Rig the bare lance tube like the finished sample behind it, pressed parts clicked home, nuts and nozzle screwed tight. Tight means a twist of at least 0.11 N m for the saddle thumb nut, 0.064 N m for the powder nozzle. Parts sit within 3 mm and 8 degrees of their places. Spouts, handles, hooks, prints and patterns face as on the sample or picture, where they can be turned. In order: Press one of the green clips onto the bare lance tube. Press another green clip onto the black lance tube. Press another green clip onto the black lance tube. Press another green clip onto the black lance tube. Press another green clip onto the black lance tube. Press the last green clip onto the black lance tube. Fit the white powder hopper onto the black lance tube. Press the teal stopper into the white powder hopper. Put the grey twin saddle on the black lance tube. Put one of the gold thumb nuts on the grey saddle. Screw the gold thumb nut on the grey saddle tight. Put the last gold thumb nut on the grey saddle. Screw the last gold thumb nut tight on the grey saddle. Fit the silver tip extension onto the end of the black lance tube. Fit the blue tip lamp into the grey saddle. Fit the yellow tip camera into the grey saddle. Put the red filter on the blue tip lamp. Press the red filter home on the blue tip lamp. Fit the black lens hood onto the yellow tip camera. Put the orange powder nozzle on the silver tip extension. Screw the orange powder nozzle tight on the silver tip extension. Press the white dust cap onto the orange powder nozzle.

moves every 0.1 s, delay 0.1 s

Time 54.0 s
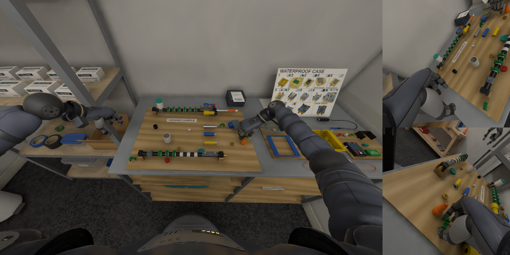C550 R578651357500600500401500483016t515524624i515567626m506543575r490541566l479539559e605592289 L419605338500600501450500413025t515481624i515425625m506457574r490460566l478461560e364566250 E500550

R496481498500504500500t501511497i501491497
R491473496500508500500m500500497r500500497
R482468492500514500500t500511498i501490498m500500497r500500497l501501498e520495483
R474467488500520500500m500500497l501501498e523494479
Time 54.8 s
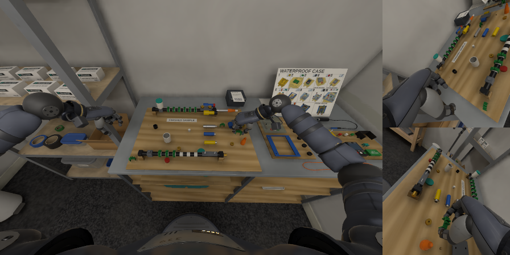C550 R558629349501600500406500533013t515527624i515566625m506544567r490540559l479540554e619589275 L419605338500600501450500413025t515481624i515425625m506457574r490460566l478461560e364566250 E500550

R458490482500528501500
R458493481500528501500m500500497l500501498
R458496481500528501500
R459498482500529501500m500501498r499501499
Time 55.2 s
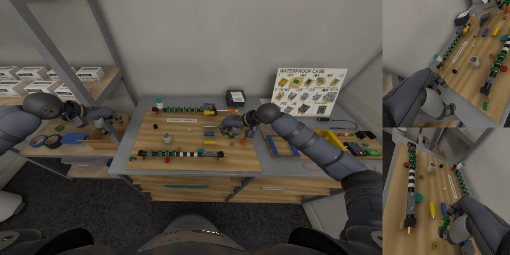C550 R543626342500600501424500564013t515527624i515566625m506544564r490541557l479541552e619591273 L419605338500600501450500413025t515481624i515425625m506457574r490460566l478461560e364566250 E500550

R459502482500529501500
R459504483500529501500
R459508484500529501500
R460512484500528500500
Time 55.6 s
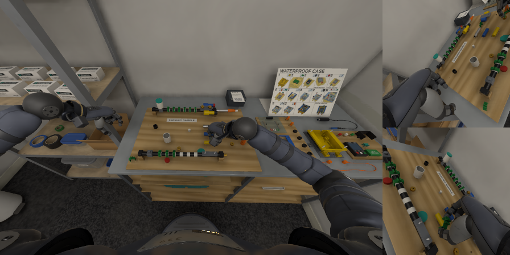C550 R522628334499600501462499593014t515527624i515566625m506545563r490542557l478541551e602605279 L419605338500600501450500413025t515481624i515425625m506457574r490460566l478461560e364566250 E500550

R463516485500527500500
R467519486501525500500
R476517490501519500500
R485512493500513500500
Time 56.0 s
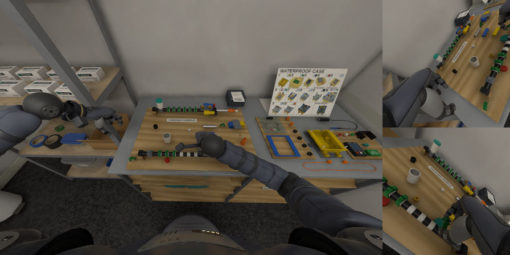C550 R509634328499600501494499600014t515527624i515566625m506545563r490542557l478541551e585615281 L419605338500600501450500413025t515481624i515425625m506457574r490460566l478461560e364566250 E500550

R494507497
hold
hold
hold
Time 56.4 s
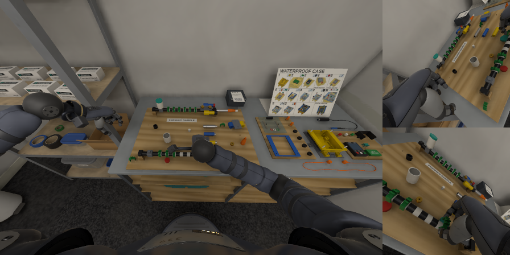C550 R507637327499600501502499600014t515527624i515566625m506545563r490542557l478541551e579618280 L419605338500600501450500413025t515481624i515425625m506457574r490460566l478461560e364566250 E500550

R500501500
R500503500499500499500
R500506501
R499509501499500500500
R500511500499500500500
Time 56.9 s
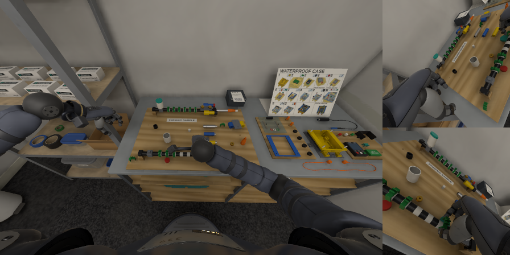C550 R507638328500600500502500600014t515527624i515566625m506545563r490542557l478541551e578618279 L419605338500600501450500413025t515481624i515425625m506457574r490460566l478461560e364566250 E500550

R500511500
R500509500
R500506500
hold
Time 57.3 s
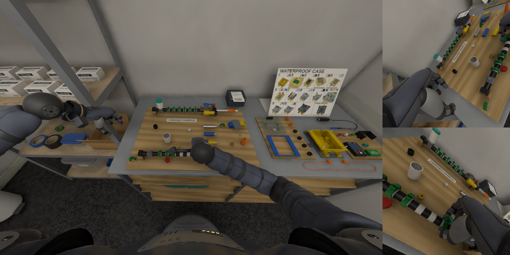C550 R506643328500600499502501600014t515527624i515566625m506545563r490542557l478541551e579619278 L419605338500600501450500413025t515481624i515425625m506457574r490460566l478461560e364566250 E500550

hold
hold
R500501499t502523493i504478492m500500501r500500501l500500501
R501502498499501500500t505539482i508462481m500500502
R501505498t507548472i510454470m500500501r500501500
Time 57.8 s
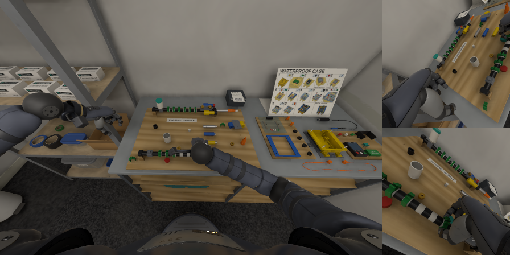C550 R506643327500600500502500600013t515527624i516566625m506544563r490542557l478541552e579619278 L419605338500600501450500413025t515481624i515425625m506457574r490460566l478461560e364566250 E500550

R501508499l500500499
R501510499t507548472i511452469m500501499r500501499
R501513500t507545474
R502515501t507542476i512447469r500500499
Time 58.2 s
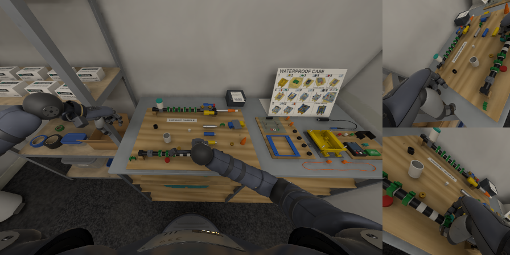C550 R506644327500600500503500600010t515533622i515569624m506545564r490543557l478541551e579620278 L419605338500600501450501413025t515481624i515425625m506457574r490460566l478461560e364566251 E500550

R502517502t507543474i511448470m500500499
R502518502
R502518502
hold
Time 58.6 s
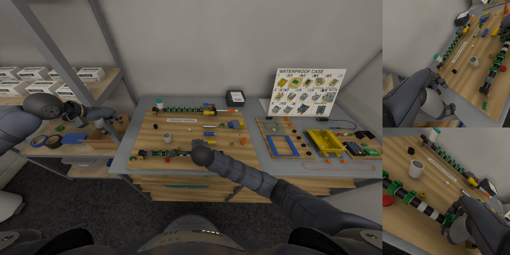C549 R506645328499600501503499600009t514534622i515570624m506545563r490543556l478541551e579620278 L419605338500600501450501413025t515481624i515425625m506457574r490460566l478461560e364566252 E500550

R502518503
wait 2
R502513502t506534483i508458482
R501508501t501512496i502484497
R500505501t500499500i500501500
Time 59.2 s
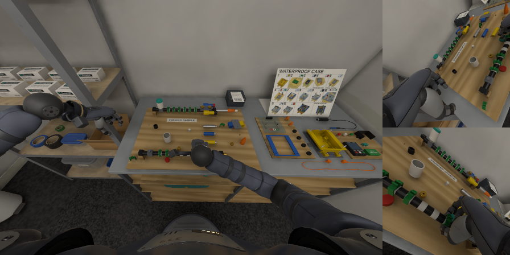C549 R506645328500600501503499600009t514534622i515571624m506545563r490543556l478541551e579620278 L419605338500600501450501413025t515481624i515425625m506457574r490460566l478461560e364566252 E500550

R500503500t500498500i500502500
R500498499t500498500i500504500
R501491499t500498500i500504500
R502481502t500498500e500493509
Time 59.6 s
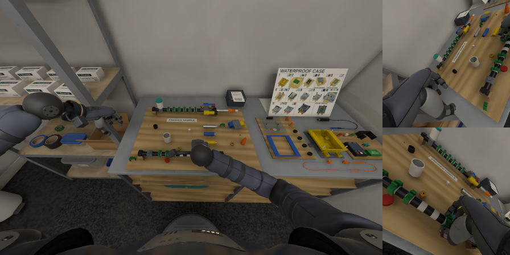C550 R506644326500600499503501600014t514530622i514573624m506545563r490543556l478541551e578620277 L419605338500600501450500413025t515481624i515425625m506457574r490460566l478461560e364566250 E500550

R505476506t500495500m500499502r500499501l500499501
R513477517500499500500t501492501i500500501m500499505r500498504
R521483527500498500500t501492502i500499501m500500506r500499504l501498505
R528490535500498500500t501494502m500500506r500499507l501499504
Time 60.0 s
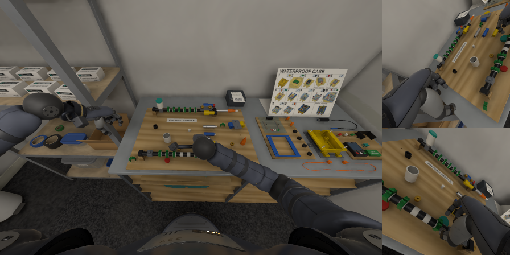C550 R510635331500600499502501600021t514524623i514576624m506544566r490541558l478540552e582616282 L419605338500600501450501413025t515481624i515425625m506457574r490460566l478461560e364566250 E500550

R532495540500498500500m500500506l501498504
R534499542500497500500i501500500m500499505r500499505l501500504
R534501542501497500500r500500502l501500504
R533503542501498500500r500500502e519485505
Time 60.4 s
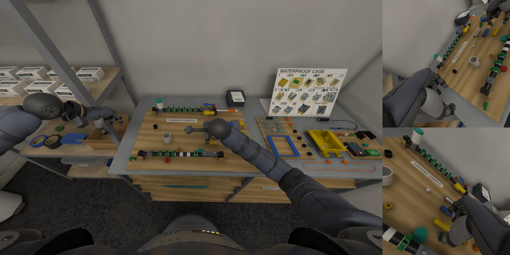C550 R524633349501600498498502600025t515519624i515575625m506544573r490540565l479539557e590610284 L419605338500600501450500413025t515481624i515425625m506457574r490460566l478461560e364566250 E500550

R533504542501498501500m500500501
R534506542501498500500
R533508542501498500500
R531511540501498500500
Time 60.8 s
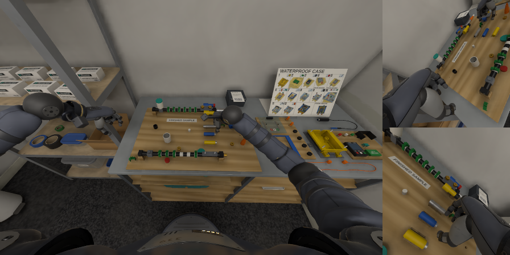C550 R539635367500600499495501600025t515519624i515575625m506544574r490541566l479539560e595604287 L419605338500600501450500413025t515481624i515425625m506457574r490460566l478461560e364566250 E500550

R528512536501498500500
R521511526501498500500
R513508516
R506504507
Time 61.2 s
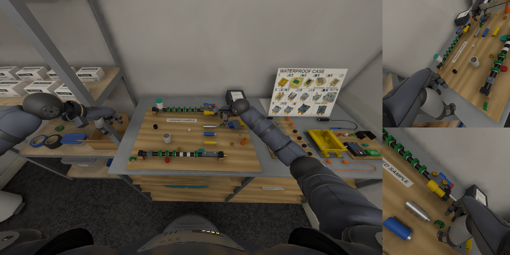C550 R549639380500600499492501600025t515519624i515575625m506544574r490541566l479539560e595602289 L419605338500600501450500413025t515481624i515425625m506457574r490460566l478461560e364566250 E500550

hold
hold
R500503500t501504500i500497500
R500507500500502500500t501505500i500491500
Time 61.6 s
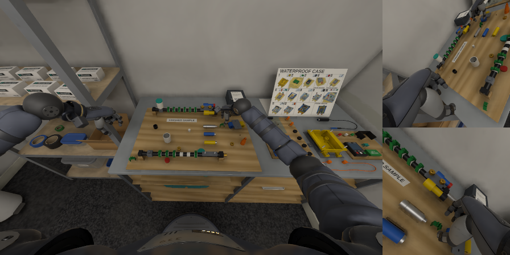C550 R551640382500600500492500600025t515519624i515575625m506544574r490541566l479539560e595602289 L419605338500600501450500413025t515481624i515425625m506457574r490460566l478461560e364566250 E500550

R500512500t500505500i499494501
R500514500500502500500t500504500i500497500
R500512500t499500500
R500509499t501513497i502487497m500500499r500500499l500500499
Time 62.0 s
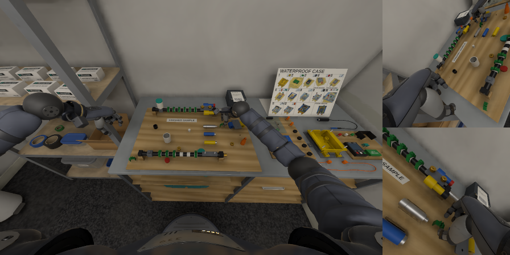C550 R551645382500600500494500600017t515525624i515569626m507544574r490541566l479539560e594603289 L419605338500600501450500413025t515481624i515425625m506457574r490460566l478461560e364566250 E500550

Rt500502500i500497500m499500500r500499500l500500501
Rt502517496i502485496m500500499r500500499l500500499
Rt500497501i499503501m500500501r500500501l500500501
R500500500t500496501i499505501
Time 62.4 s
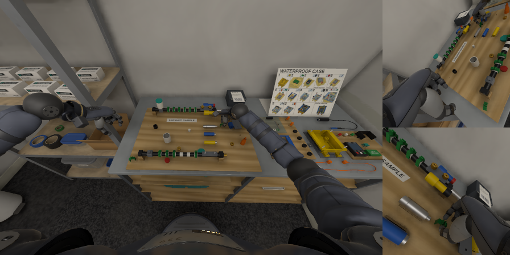C550 R551647381500600500495500600002t516534623i517559623m506544573r490540566l479539559e594604288 L419605338500600501450500413025t515481624i515425625m506457574r490460566l478461560e364566250 E500550

Rt499492502i498508502
Rt499498501i499503501
Rt500505500i500497500
R500501500t500507500i501495500
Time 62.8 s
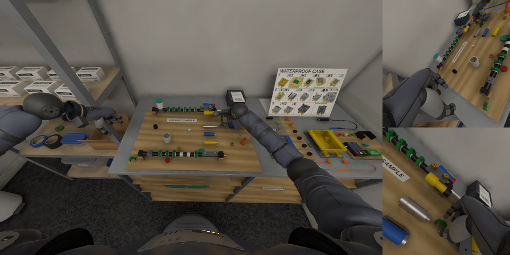C550 R551647382500600500495500600012t515528625i515566625m506544575r490540567l478539560e594604288 L419605338500600501450500413025t515481624i515425625m506457574r490460566l478461560e364566250 E500550

Rt500506500i501495500
R500501500t500505500i501496500
Rt500505500i500495500
Rt500505500i500495500
